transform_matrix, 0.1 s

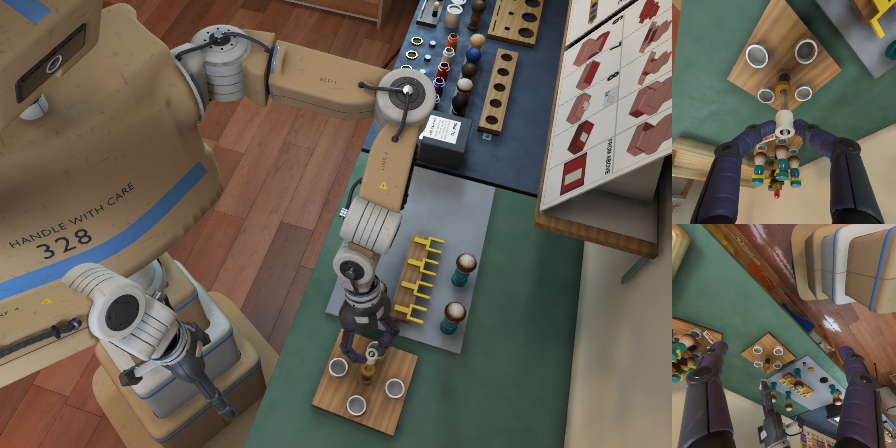R 325 1 273, 6 21 -98, -97 25 0, 126, tips 0 -74 146, 0 74 147. L 448 243 159, 34 -11 -93, 33 94 0, 16, tips 0 17 145, 0 -15 146. Base. Camera 661 -63 1151, -39 38 -84, 66 75 2
right matrix: -0.243 -0.968 0.057 0.325 -0.945 0.249 0.211 0.001 -0.219 -0.003 -0.976 0.273; gripper: 0.126; thumb: 0.000 -0.074 0.146; index: 0.000 0.074 0.147
left matrix: -0.881 0.327 0.342 0.448 0.307 0.945 -0.115 0.243 -0.361 0.004 -0.933 0.159; gripper: 0.016; thumb: 0.000 0.017 0.145; index: 0.000 -0.015 0.146
base: 0.000 0.000 0.000

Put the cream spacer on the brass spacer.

right matrix: -0.243 -0.968 0.057 0.325 -0.945 0.249 0.211 0.001 -0.219 -0.002 -0.976 0.273
left matrix: -0.880 0.328 0.343 0.447 0.306 0.945 -0.116 0.242 -0.362 0.003 -0.932 0.156; gripper: 0.001; thumb: 0.000 0.009 0.143; index: 0.000 -0.004 0.142
